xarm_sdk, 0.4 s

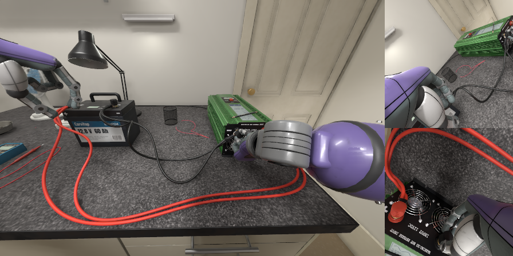R 575 -166 118, 100 2 0, 0 2 -100, 13, tips 15 33 124, 25 61 124, 4 61 124, -10 40 61. L 456 272 263, 20 0 -98, -89 42 -18, 24, tips 15 -28 124, 24 -66 125, 6 -67 126, -10 -40 66. Base. Head 0 29. Camera 200 0 351, 88 0 -48, 0 -100 0
right.set_servo_cartesian([575.5, -166.0, 118.2, -89.9, 1.4, -88.8])
right.set_gripper_position(116)
right.move_thumb(15.4, 32.8, 123.8)
right.move_index(24.6, 60.9, 124.3)
right.move_middle(4.3, 61.1, 124.2)
right.move_ring(-9.8, 40.0, 60.5)
left.set_servo_cartesian([456.1, 271.7, 263.0, -169.4, 4.8, -114.5])
left.set_gripper_position(210)
left.move_thumb(15.4, -27.5, 124.4)
left.move_index(23.6, -65.7, 124.8)
left.move_middle(6.3, -66.6, 125.6)
left.move_ring(-9.9, -40.3, 66.1)
base.move(0.0, 0.0, 0.0)
head.move(0.0, 28.5)

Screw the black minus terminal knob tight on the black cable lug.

right.set_servo_cartesian([575.4, -165.4, 116.5, -89.9, 53.3, -88.5])
right.set_gripper_position(0)
right.move_thumb(18.1, 57.4, 114.2)
right.move_index(21.6, 50.4, 121.2)
right.move_middle(5.6, 49.4, 119.7)
right.move_ring(-9.8, 41.4, 56.6)
left.set_servo_cartesian([456.5, 271.7, 262.9, -169.4, 4.8, -114.5])
left.set_gripper_position(209)
left.move_thumb(15.6, -27.7, 124.4)
left.move_middle(6.6, -66.9, 125.5)
left.move_ring(-10.0, -39.9, 65.4)
base.move(-0.1, -0.1, 0.0)
